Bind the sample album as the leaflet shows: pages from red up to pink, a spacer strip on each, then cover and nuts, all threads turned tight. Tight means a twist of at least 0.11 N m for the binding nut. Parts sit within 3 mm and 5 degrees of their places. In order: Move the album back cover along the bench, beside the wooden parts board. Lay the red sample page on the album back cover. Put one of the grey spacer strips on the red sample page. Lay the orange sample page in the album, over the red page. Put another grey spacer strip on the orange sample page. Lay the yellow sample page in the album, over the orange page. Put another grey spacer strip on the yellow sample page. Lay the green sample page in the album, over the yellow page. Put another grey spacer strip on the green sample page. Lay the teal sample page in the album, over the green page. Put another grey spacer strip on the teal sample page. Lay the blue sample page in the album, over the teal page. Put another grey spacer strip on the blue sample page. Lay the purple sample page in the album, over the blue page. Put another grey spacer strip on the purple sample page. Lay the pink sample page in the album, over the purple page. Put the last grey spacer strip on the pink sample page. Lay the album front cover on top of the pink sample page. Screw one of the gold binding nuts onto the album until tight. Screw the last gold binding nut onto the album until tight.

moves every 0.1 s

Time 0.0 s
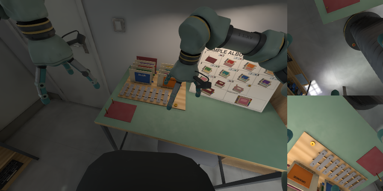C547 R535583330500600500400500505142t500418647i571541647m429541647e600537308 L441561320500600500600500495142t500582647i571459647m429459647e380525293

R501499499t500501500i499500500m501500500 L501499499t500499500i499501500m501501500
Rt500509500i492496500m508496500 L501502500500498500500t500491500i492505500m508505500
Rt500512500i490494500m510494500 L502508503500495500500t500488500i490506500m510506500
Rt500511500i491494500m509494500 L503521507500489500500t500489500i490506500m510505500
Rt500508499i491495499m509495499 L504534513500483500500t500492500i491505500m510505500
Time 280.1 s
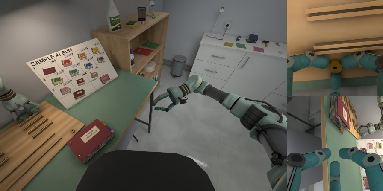C547 R514617339412533466453450573016t500484646i514508647m486508646e602587298 L336639339500600500494500400020t500519632i516491631m485491631e366571276

hold
L501499498
hold
hold
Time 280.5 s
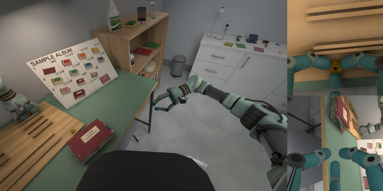C547 R515617339412533466453450573016t500484646i514508647m486508646e602587298 L336640339500600500494500400017t500517631i514492630m486492631e366571276

L502500498
hold
L502499499
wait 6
L501495498
L501489498
L501480498
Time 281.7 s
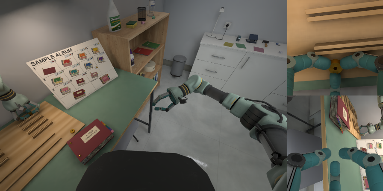C547 R514617339412533466453450573016t500484646i514508647m486508646e602587298 L336639339500600500494500400017t500517631i514492631m486492631e366570275

L501474498
L501475498
L502479498
L505485496
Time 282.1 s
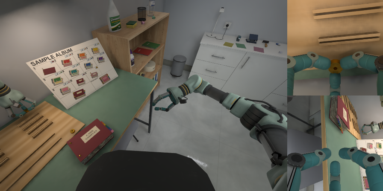C547 R515617339412533466453450573016t500484646i514508647m486508646e602587298 L336631339500600500494500400017t500517631i514492631m486492631e365567274

L508487493
L515485486
L523479480
L529472474
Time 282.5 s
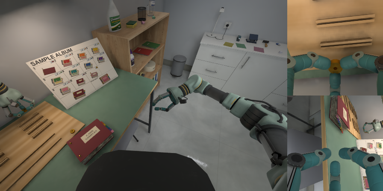C547 R515617339412533466453450573016t500484646i514508647m486508646e602587298 L339627337500600500494500400017t500517631i514492631m486492631e362564267

L534469471
L533470471
L531473474
L523479480
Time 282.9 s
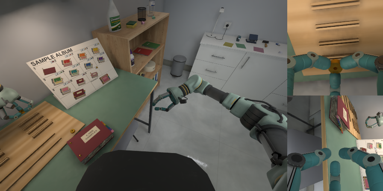C547 R515617339412533466453450573016t500484646i514508647m486508646e602587299 L351616327500600501494501400017t500517631i514492631m486492631e357558255

L516486487
L508492493
hold
hold
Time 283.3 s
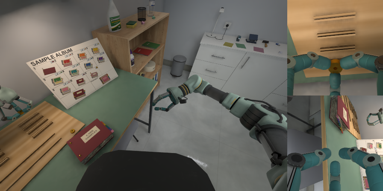C547 R514617339412533466453450573016t500484646i514508647m486508646e602587299 L355613323500600500494500400017t500517631i514492631m486492631e356557252

hold
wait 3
R502499499
hold
hold
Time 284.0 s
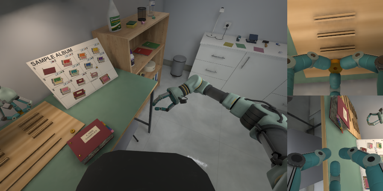C547 R515617339412533466453450573016t500484646i514508647m486508646e602587299 L355613323500600500494500400017t500517631i514492631m486492631e356557252

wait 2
L502498500 B500500501
L503498501 B500500503
L505498504500501501500 B500500505
L506499506500502501500 B500500506
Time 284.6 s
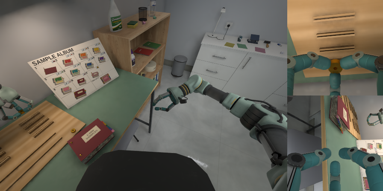C547 R515617339412533466453450573016t500484646i514508647m486508646e602587299 L356613324500600500494500400017t500517631i514492631m486492631e356557253

L508499509 B500500508
L510499511500502500500 B500500511
L511498512500503500500 B499500513
L513498514500504500500 B499500514
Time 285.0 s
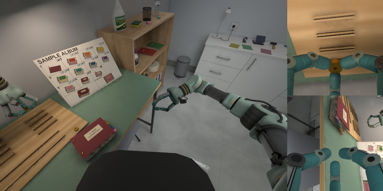C547 R515617339412533466453450573016t500484646i514508647m486508646e602587298 L359613328500600500491500400017t500517631i514492631m486492631e358559257

L514498516500504500500 B500500515
R501498498 L516498518500504500500 B500500517
L518499520500504500500 B500500519
L519498521501504500500 B499500521
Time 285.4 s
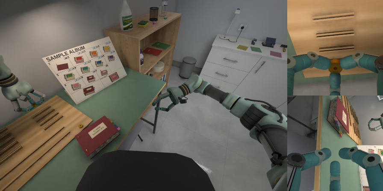C547 R517616340412533466453450573016t500484646i514508647m486508646e605586299 L367612337500600500485500401017t500517631i514492631m486492631e362560267

L521498521501505500500 B499500522
L522498522501505500500 B499500523
L523498522500505500500 B500500523
L525498524500505500500 B500499524
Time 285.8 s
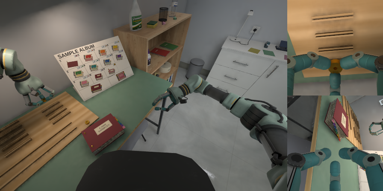C547 R517616340412534466453450573016t500484646i514508647m486508646e605586299 L374612346500600500479500402017t500517631i514492631m486492631e366562275

L526499525500506501500 B499499525
L527498525500506500500 B499500526
L528498524501506500500 B499500526
L527498523501506500500 B500500526
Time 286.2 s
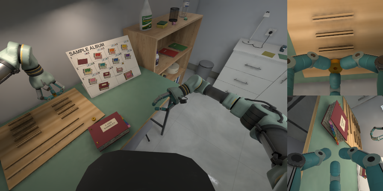C547 R516617341412533466453450573016t500484646i514508647m486508646e604586300 L382613355500600500473500404017t500517631i514492631m486492631e371563286

L529499523500506500500t500497500m504504497 B500500526
L530497523500506500500 B500500526
L530498523500506500500 B499500526
L530498521501506501500 B499500526
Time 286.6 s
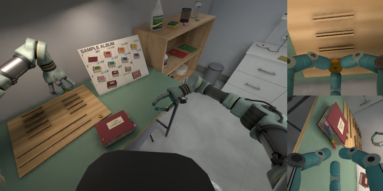C547 R517617341412533467453450573016t500484646i514508647m486508646e604586300 L392613364500600500466500406017t500518632i514492631m486493631e378563295

L529498519501506501500 B499500526
L528498519500505500500 B499500525
L528498518500505500500 B499500524
L528499517500505500500 B500500522
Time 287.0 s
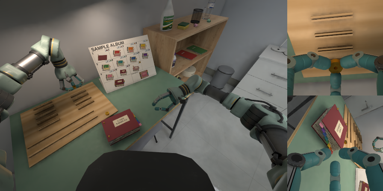C546 R516615343412533466453450573016t500484646i514508647m486508646e604584303 L401611372500600500460500408017t500518633i514492631m486493631e385561304

L527498516501505500500 B500499521
L525498515501505500500t500496497i496503497m505502497 B500500520
L524498513500504500500 B499500519
L522498510500504500500 B500500517
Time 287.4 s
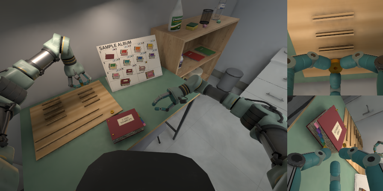C546 R515615343412533465452450572016t500484646i514508647m486508646e603584303 L409611378500600500455500411017t500517632i514492630m486492631e391561309

L519498509500503500500 B500500516
L518498509501503500500 B500500514
L516499508500503500500 B499500513
L514498506500503500500 B499500511
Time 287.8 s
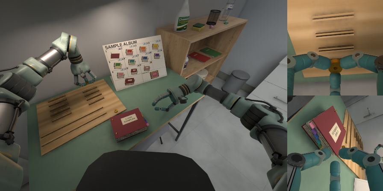C546 R514620344412533467453450573016t500484646i514508647m486508646e601589303 L414616383500600500451500413017t500517632i514492630m486492631e394566315

L512497504 B500500509
L509498503501502500500 B500500506
L507499502 B500500504
B500500503
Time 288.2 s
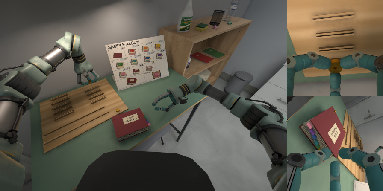C546 R514620344412533466453450573016t500484646i514508647m486508646e601589303 L417616385500600501448500414017t500517632i514492630m486492631e397565317

L502498499500500500500
hold
hold
hold
R498498497501500498500 L505499493500502500500
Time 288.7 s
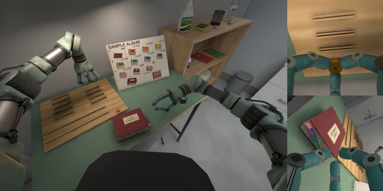C546 R514620344412533467453450573016t500484646i514508647m486508646e601589303 L418616385500600500448500414017t500517632i514492630m486492631e398565317

R494498495502500495500 L510501486500505500500e494499496
R488497491503500491500 L520503473500510500500
R482497487504500486500 L529505461500514500500
R475497483505499482500 L539507449500516500500m504503498
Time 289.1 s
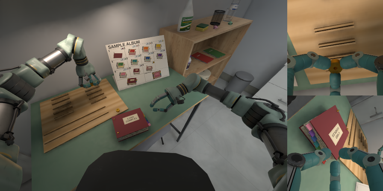C546 R510620342415542468449453572016t500484646i514508647m486508646e602587303 L423617378500600501440500420017t500517632i514492630m486492631e393566314

R472498482506499481500 L545509442500517500500
R470501482506499483500 L548508438500517500500
R471505483505500487500 L549507438499517500500
R473509485503500492500 L550505438499517500500
